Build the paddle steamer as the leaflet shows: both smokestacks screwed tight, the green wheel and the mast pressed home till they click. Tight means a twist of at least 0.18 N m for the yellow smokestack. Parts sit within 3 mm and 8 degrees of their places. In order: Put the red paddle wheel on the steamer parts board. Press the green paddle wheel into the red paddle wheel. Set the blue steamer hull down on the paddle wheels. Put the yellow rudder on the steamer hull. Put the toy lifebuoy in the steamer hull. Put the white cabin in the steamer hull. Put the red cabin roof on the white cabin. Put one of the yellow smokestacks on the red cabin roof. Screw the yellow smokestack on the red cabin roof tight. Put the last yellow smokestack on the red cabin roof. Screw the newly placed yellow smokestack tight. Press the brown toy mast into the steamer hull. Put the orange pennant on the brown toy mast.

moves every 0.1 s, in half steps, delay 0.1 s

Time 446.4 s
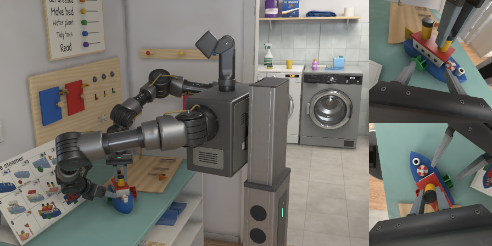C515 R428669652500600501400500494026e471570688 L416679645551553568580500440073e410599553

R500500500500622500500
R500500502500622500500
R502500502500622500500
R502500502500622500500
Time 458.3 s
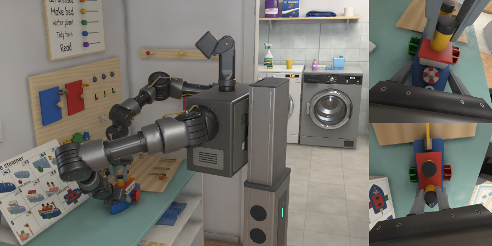C515 R428669653501600500600499498027e470573689 L426688646518562577597500477084e412606543

hold
hold
R502500498500504500500
R502500500500510500500
hold
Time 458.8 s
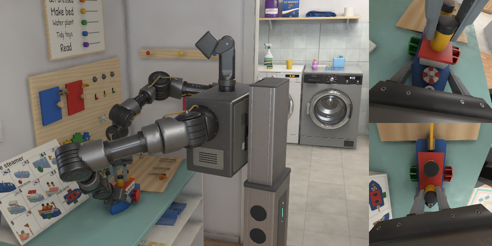C515 R428669653501600500600499500027e471573689 L426688646518562577597500477084e412606543

R500500500 L500500502
hold
hold
R500500500500502500519
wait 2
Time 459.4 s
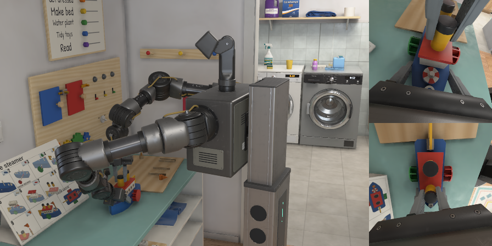C515 R428669653501600500600500497027e470573689 L426688646519562576597500476084e412605543

hold
hold
hold
R503500510
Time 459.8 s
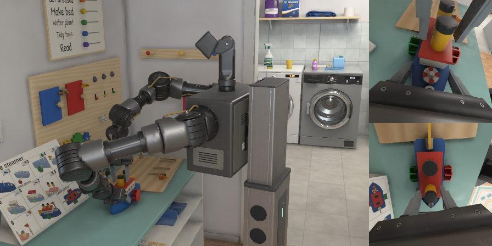C515 R428669653501600500600499496046e470573689 L426688646518562577597500477084e412606543

R507500528
R510500543
R513498551500498500500
R513498551
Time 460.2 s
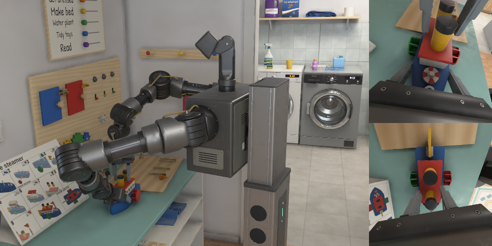C515 R429669658500600500600500496046e471573693 L426688646518562577597500477084e412606543

R513500551500498500500
R510500539500498500500
R506500522
hold
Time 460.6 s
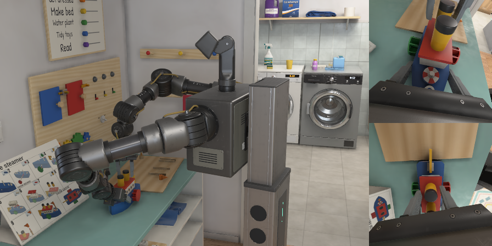C515 R431669667500600500600500498046e473572702 L426688647518561577597500477084e412606543

hold
R500500500500500500460
R500500500500500500460
R500500500500500500460
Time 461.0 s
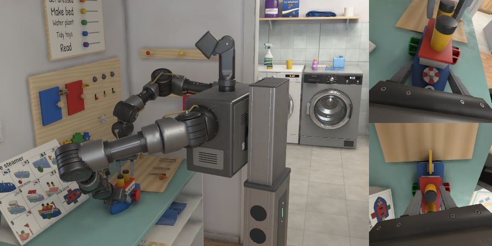C515 R431669667500600500600500498037e473572703 L426688647518561577597500477084e412606543

R502500500500500500470
hold
hold
R500500500
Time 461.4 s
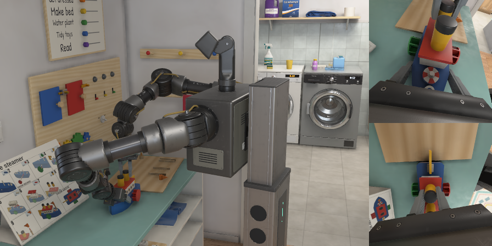C515 R431669667500600500600500498027e473572703 L426688646518562577597500477084e412606543

hold
hold
R500500500500506500500
R500500500500512500500
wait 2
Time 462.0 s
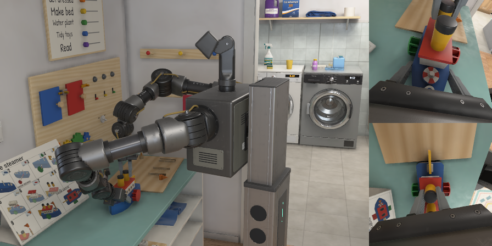C515 R431669667500600500600500494027e473572703 L426688646518562577597500477084e412606543

hold
R500500500500502500515 L500500500500498500518
hold
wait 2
L500498500500500500500
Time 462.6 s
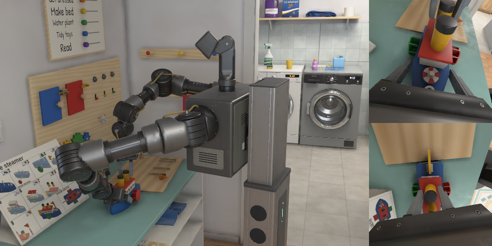C515 R431669667500600500600500493042e473572703 L426688646518562577597500477102e412606543

hold
hold
hold
R501462506e508464503 L496482476
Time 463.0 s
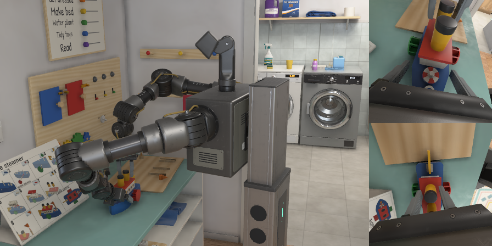C515 R431669667500600500600500493042e473572703 L426688646518562577597500477102e412606543

R500428520502498500497 L489462451
R501430558506496501500 L483448427
R507464594510492503496 L480448417e530468411
R506492624512488503500 L473454408e541472400
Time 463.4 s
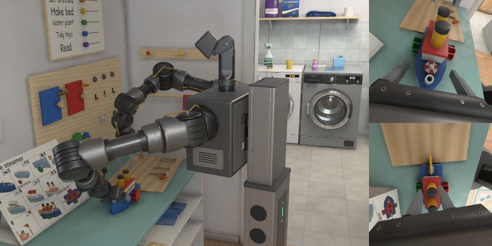C515 R431661669500600501600500494039e475564705 L425683641518562577597500477102e414601535

R504500630512486503500 L471460400500502500500e547470401
R504502632512486503500 L470462390
R504502630514488503495 L472464394
R506502630514488503500 L481476429
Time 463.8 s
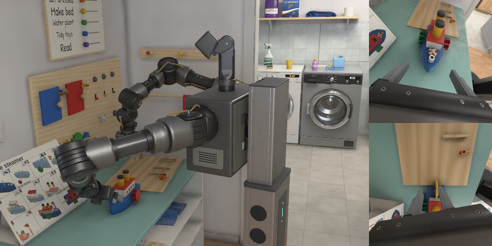C515 R432659695497600510600502503037e481560717 L419673620518561577597501477102e423595516

R504502630514488503500e530508559 L491490471
R504504632514488503500e532518565
R504506632514488503497e532524563
R506502628514488503500
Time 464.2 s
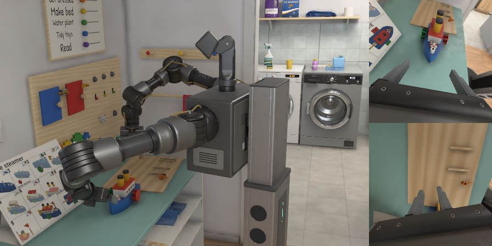C515 R433659720494598518599504511032e486561729 L417670610518561577597501476102e428593508

R503500622514488503500
R503500616514490501500e530520545
R503502618514490501500e528528546
R505504614512490501500e528524542
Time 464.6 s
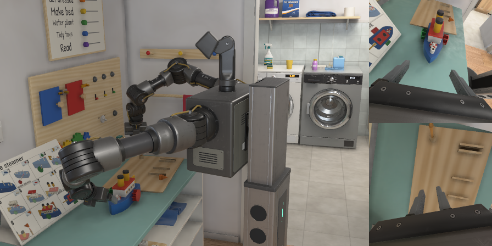C515 R434659744491596527598503519029e492564739 L417670610518561577597501476102e428593509

R504502612512490501497e528524538
R506500606512490501500e523524532
R504500606514490501500e523526530
R502500606514490501500e521528526
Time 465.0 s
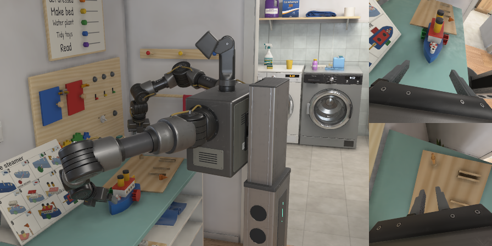C515 R434660766489594533597502526026e497570746 L417670611518562577597501476102e428593509

R503502598512492501500e521534526
R502502566508494501500e514528519
hold
hold
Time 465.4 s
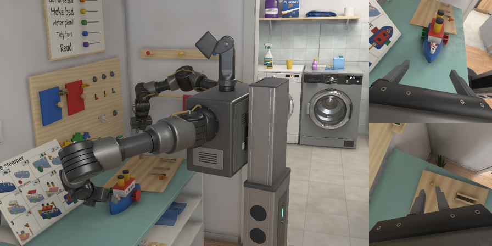C515 R435660784487591539595500532026e500575751 L417670611518562577597500476102e428593509

R500498496
hold
hold
R499520508
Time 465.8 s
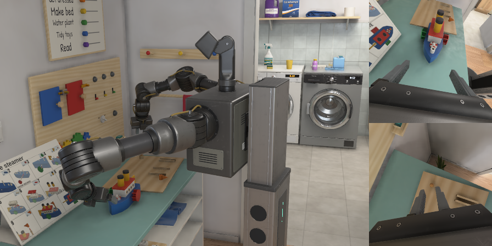C515 R435660785487591540595500532026e501576751 L417670610518561577597500476102e428593509

R496538516500502500500
R494552523e490552497
R494550523
R500540518
